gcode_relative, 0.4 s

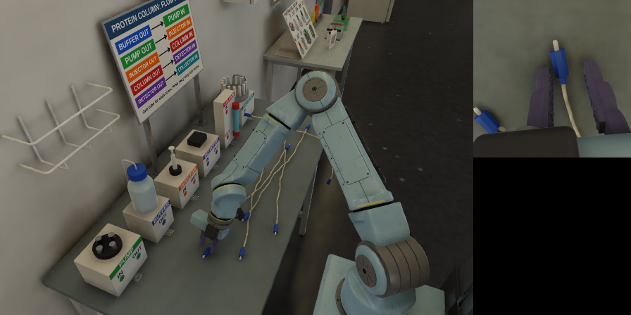R 490 9 20, 15 35 -92, 99 -13 10, 27. Base. Camera 192 491 821, 31 -70 -64, -92 -39 -2

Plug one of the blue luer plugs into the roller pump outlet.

G91 G1 X2.6 Y0.2 Z-3.3 A0.0 B0.0 C0.0 S0.0
